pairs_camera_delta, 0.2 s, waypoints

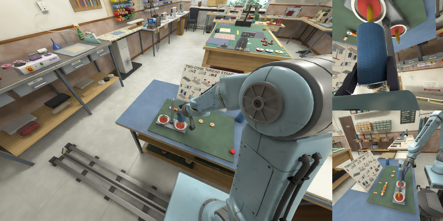R 77 17 653, -36 18 92, -80 45 -40, 53. Base. Head 23 48. Camera 676, 0 -67 -74

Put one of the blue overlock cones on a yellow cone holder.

position x=+0 y=+10 z=+11 rotation rx=+0.5 ry=-0.4 rz=+0.4 grip=-5 | base forward=+0 left=+0 turn_left=+0.0
